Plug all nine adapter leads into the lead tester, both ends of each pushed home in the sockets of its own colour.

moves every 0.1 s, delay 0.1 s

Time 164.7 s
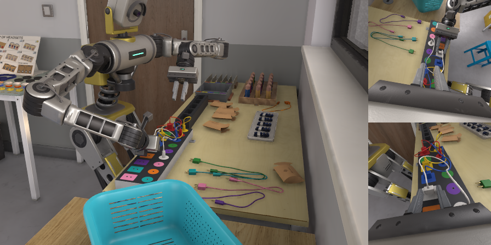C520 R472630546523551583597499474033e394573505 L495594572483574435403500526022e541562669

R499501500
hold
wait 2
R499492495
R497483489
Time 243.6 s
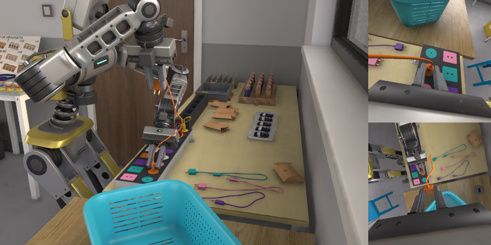C520 R483558478509594533596500473022e419546449 L476629503480568429404500527020e494581613

L498500495505499498500
L498500497504499499500
hold
L501500500500500500500
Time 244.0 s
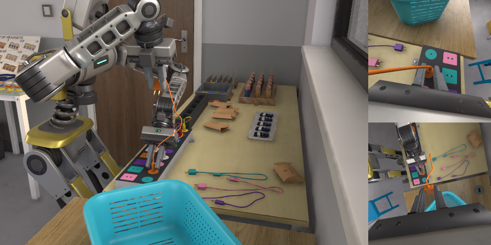C520 R483558478509594533596500473022e419546449 L476629502482571432403500526020e494579610

L501500500500500500480
hold
hold
hold
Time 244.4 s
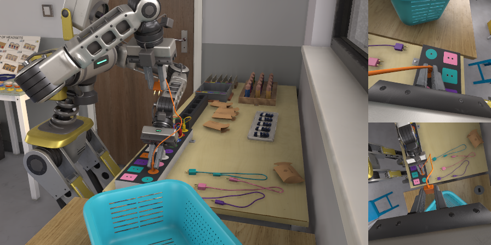C520 R483558478509594533596500473022e419546449 L476629502482571432403500526011e494579610

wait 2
L500505500
L500509500
L500512500
L500516500
L500519500
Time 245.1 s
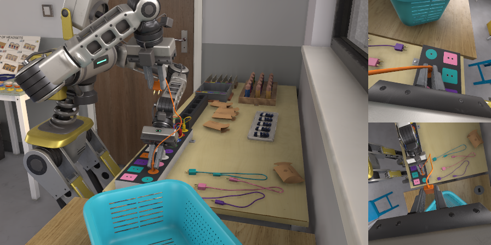C520 R483558478509594533596500473022e419546449 L476629502482571431403500526011e494580610

L500522500
hold
hold
hold
hold
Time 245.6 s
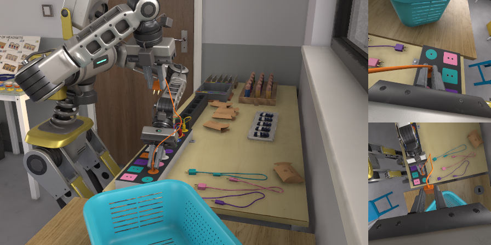C520 R483558478509594533596500473022e419546449 L476629502482570431403501526011e494580611

hold
L500523500
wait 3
L500518499506500499500
L500515499509500498500
L500513498510500498500e498491484
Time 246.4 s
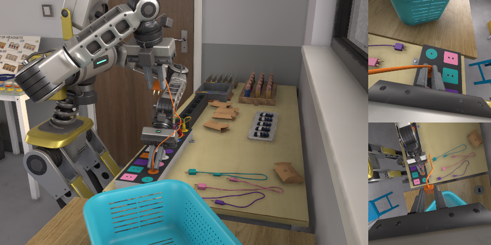C520 R483558478509594533596500473022e419546449 L476630502482572433403500526011e494580610

L500513498508500498500
L500515499506500498500
L500517499
hold
